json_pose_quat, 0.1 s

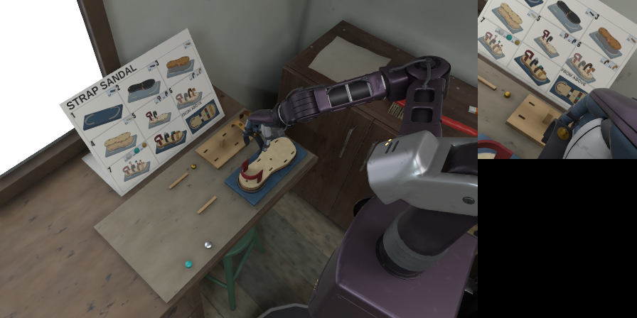R 433 -292 143, 5 21 -98, 99 -17 1, 40, tips 12 3 105, 13 74 108, 5 38 53, -9 34 48, -18 34 43. Base. Camera 137 290 960, 30 -50 -81, -84 -54 3
{"arm": {"position": [0.433, -0.292, 0.143], "rotation": [0.064, -0.760, -0.642, -0.085], "gripper": 0.040, "thumb": [0.012, 0.003, 0.105], "index": [0.013, 0.074, 0.108], "middle": [0.005, 0.038, 0.053], "ring": [-0.009, 0.034, 0.048], "little": [-0.018, 0.034, 0.043]}, "base": [0.000, 0.000, 0.000]}

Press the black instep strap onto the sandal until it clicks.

{"arm": {"position": [0.402, -0.300, 0.124], "rotation": [0.067, -0.759, -0.642, -0.083], "gripper": 0.024, "thumb": [0.014, 0.031, 0.101], "index": [0.014, 0.058, 0.108], "ring": [-0.009, 0.035, 0.047], "little": [-0.018, 0.035, 0.043]}}
